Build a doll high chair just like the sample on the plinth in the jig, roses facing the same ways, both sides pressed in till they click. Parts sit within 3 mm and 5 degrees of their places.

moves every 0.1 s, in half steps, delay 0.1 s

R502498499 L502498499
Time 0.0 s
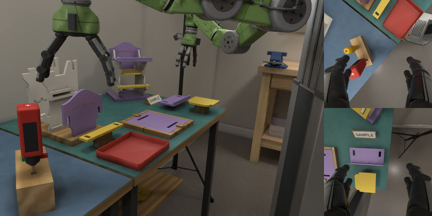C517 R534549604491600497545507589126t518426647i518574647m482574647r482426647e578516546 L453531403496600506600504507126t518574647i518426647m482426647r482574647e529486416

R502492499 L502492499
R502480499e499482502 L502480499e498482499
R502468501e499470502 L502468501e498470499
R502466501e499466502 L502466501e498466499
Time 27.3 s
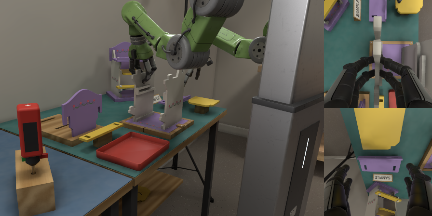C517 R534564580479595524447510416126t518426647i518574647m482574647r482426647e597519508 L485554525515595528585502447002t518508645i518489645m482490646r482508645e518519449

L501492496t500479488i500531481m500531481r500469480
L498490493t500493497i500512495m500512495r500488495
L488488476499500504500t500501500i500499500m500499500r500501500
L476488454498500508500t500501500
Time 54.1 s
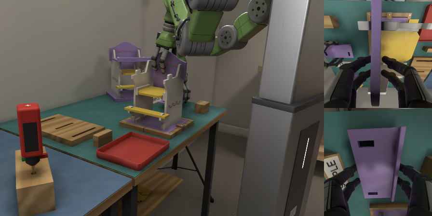C517 R522591589492599486585500448086t518447647i518549646m482550646r482448647e573511539 L502544529484598511447501415029t518522647i518477646m482477646r482521646e523509451

Rt500512500i500482499m500481499r500520499 Lm500499500
Rt500513500i500482499r500520499 Lt500501500
R501484498t500512500m500482499 L498486499r500501500
R501460498 L496462501
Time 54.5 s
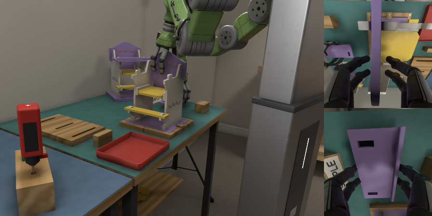C517 R522591589492599486585500448083t518449647i518548646m482548646r482449646e573511539 L502544529484598511447501415036t518526647i518474646m482474646r482525647e523509451

R498434493500504500500 L485440508502500501500
R494414486501514498500 L467428520504500501500
R488406478502524499500 L443438532507500504500
R481410472502532499500 L421464544509500507500
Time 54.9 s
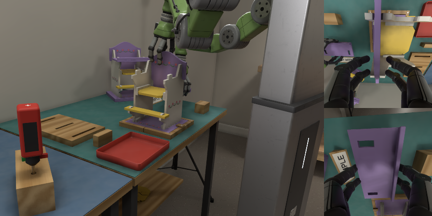C517 R521579588492599488583500444083t518449647i518548646m482548646r482449646e574510536 L498533531484598512447502415037t518526647i518474646m482474646r482526647e522504455

R478418467500536500500 L409486549510500507500
R476420466500538500500 L403494550512500508500e467502543
R478422467500538500500 L401500526510500509500
R479422465500538500500 L403504490508500508500
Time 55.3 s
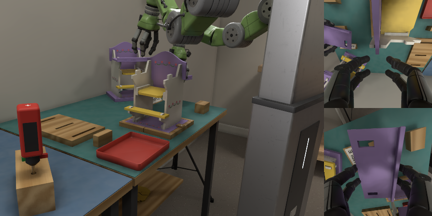C517 R517561583489599492566502425083t518449647i518548646m482548646r482449646e576508531 L480528542480596518447505415037t518526647i518474646m482474646r482526647e516503465

R479420463500538500500 L414508451504500507500
R479418463499538502500 L428512422500500506500
R479420463499538502500 L438516408498498506500
R477422462499538502500 L441516405496498505500
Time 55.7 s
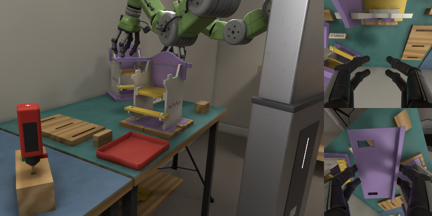C517 R512544576486599497543503410083t518449647i518548646m482548646r482449646e575505527 L461530534476595521447505415037t518526647i518474646m482474646r482526647e512505462

R476426458498538501500 L443516407495498503500
R476430452498538501500e491464487 L445518408495498503500e501506482
R475436441498538501500 L443518407495498505500
R472442428498538501500 L443518405495500505500
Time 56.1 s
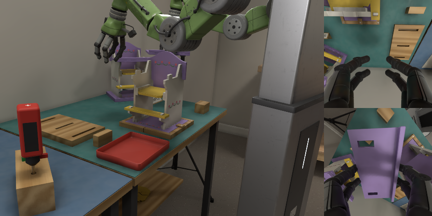C517 R508529567484599501516503401083t518449647i518548646m482548646r482449646e574499525 L449534514474595518448502415037t518526647i518474646m482474646r482526647e513508453

R470452413496536501500 L444518403495500505500
R471464403496532499500 L443514405495498505500
R471476396496528499500 L448516411493498502500
R472488392497526497500 L454514421495498503500
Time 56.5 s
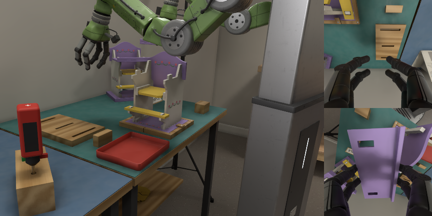C517 R501519550484599504489502401083t518449647i518548646m482548646r482449646e572495519 L436537494471595515448498415037t518526647i518474646m482474646r482526647e514510447

R474492393495524496500 L461510437495498503500
R474494393495524496500 L473506455
R476496394496524499500 L487504473
R475500395496524499500 L497500489
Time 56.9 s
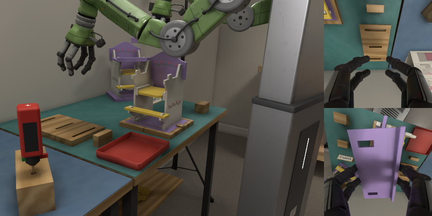C517 R495517527487599504470500405083t518449647i518548646m482548646r482449646e570492512 L428540480471595513449495414037t518526647i518474646m482474646r482526647e512510445

R481522405496522499500 L501498498
R489558428499520502500 L502498501499500502500e504488499
R498582454501516502500
R505586476501510504500
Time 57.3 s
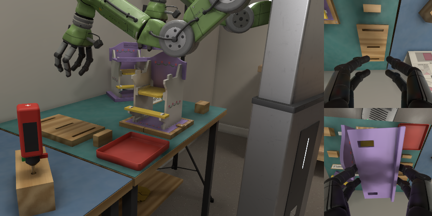C517 R491523507489599506454500411083t518449647i518548646m482548646r482449646e566496506 L426540478470595512449495414037t518526647i518474646m482474646r482526647e512509445

R505572489501506504500
R506552493501504502500
R505530495501504502500
R503512497
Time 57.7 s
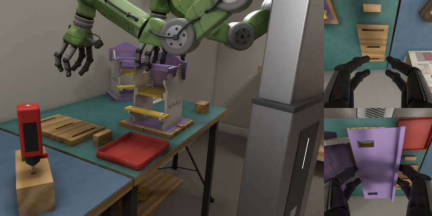C517 R491538504488599508449501414083t518449647i518548646m482548646r482449646e568509505 L427540479470595512449494414037t518526647i518474646m482474646r482526647e513509445

hold
hold
hold
R504498501
hold
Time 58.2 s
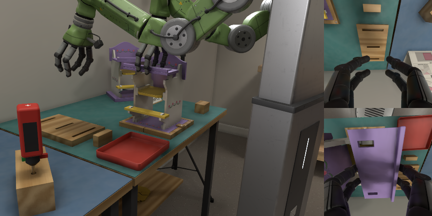C517 R491540503487599509448501415083t518449647i518548646m482548646r482449646e569510505 L427540479470595512449494414037t518526647i518474646m482474646r482526647e513509445

R506498502 L506496502
R506498502
hold
hold
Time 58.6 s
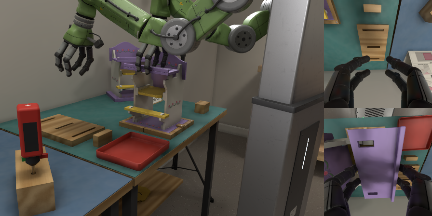C517 R491540504487599509448501415083t518449647i518548646m482548646r482449646e569510505 L427540479470595512449494414037t518526647i518474646m482474646r482526647e513508445

R502504501
R502510499498502499500
R502512499
R502514501
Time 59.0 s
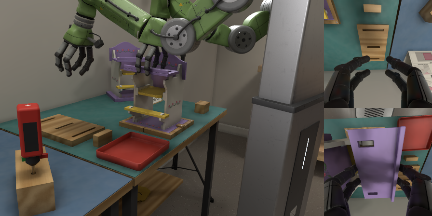C517 R491541504487599508447500415083t518449647i518548646m482548646r482449646e569511505 L427540479470595512449494414037t518526647i518474646m482474646r482526647e513508445

R502512501
R504512499
R504510499
R504510499
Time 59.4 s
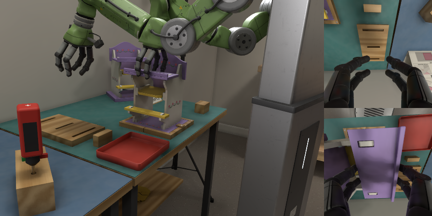C517 R491544504487599508447500415083t518449647i518548646m482548646r482449646e570512505 L427540479470595512449494414037t518526647i518474646m482474646r482526647e513508445

R502506501
hold
hold
Rt500509500i500487499m500486499r500515500
R504494499t500503500i500495500m500495500r500505500
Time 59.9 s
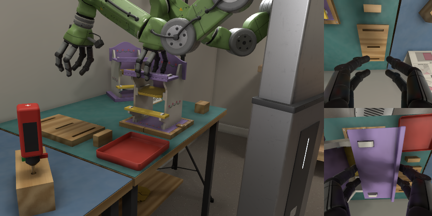C517 R491546504487599508447500415083t518449647i518548646m482548646r482449646e570513505 L427540479470595512449494414037t518526647i518474646m482474646r482526647e513508445

R507476496t500499500i500501500m500501500r500499500
R514454494t500499500i500501500m500501500r500499500
R533440484497500503500t500498500i500502500m500502500r500498500
R557438474495500505500t500498500i500502500m500502500r500498500
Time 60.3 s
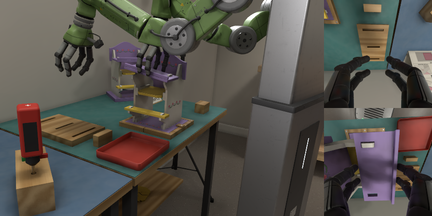C517 R494537502486599507447499415087t518447646i518549646m482550646r482448646e572510505 L427540479470595512449494414037t518526647i518474646m482474646r482526647e513508445

R580454466492498508500t500495500i500507500m500506500r500495500
R596474462489498509500t500491500i500512500m500511500r500490500 L504498499
R601486460487498509500t500489500i500514500m500513500r500488500
R599488459487498509500t500493500r500492500
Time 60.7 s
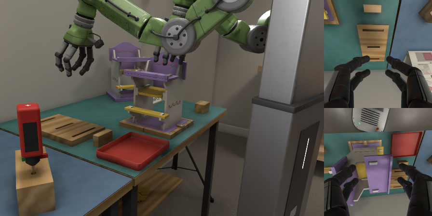C517 R510531495480598501448490415103t518440647i518559647m482558647r482440646e584510505 L427540479470595512449494414037t518526647i518474646m482474646r482526647e513509445

R589488463490500507500
R580492466490500506500i500501500
R559496475493498504500
R540498482495498503500
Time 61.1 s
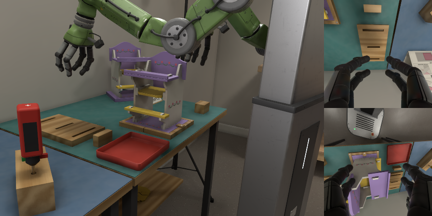C517 R527528488473596493450480416115t519435647i518565647m482565647r482435646e602514509 L427540479470595512449494414037t518526647i518474646m482474646r482526647e513509445

R521498491496500501500
R509500496
hold
hold
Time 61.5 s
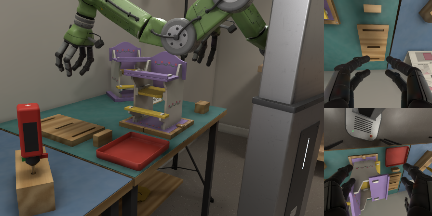C517 R531528486472596491450478416115t519435647i518565647m482565647r482435646e606515510 L427540479470595512449494414037t518526647i518474646m482474646r482526647e513509445

hold
hold
R501500498
hold
hold
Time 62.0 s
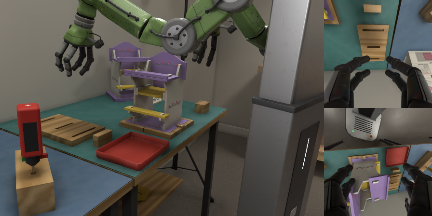C517 R531528486472596491450478416115t519435647i518565647m482565647r482435646e606515510 L427540479470595512449494414037t518526647i518474646m482474646r482526647e513509445

hold
R502500499
hold
hold
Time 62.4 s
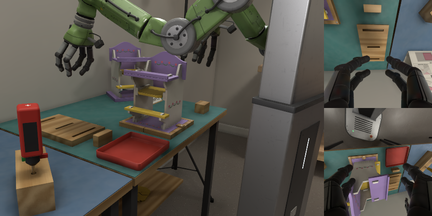C517 R531528486472596491450478416115t519435647i518565647m482565647r482435646e606515510 L427540479470595512449494414037t518526647i518474646m482474646r482526647e513509445

hold
hold
hold
hold
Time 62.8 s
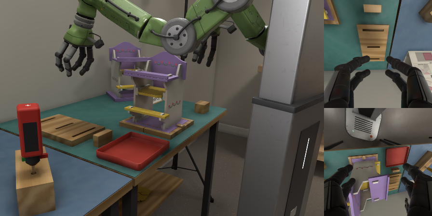C517 R531528486472596491450478416115t519435647i518565647m482565647r482435646e606515510 L427540479470595512449494414037t518526647i518474646m482474646r482526647e513509445

done
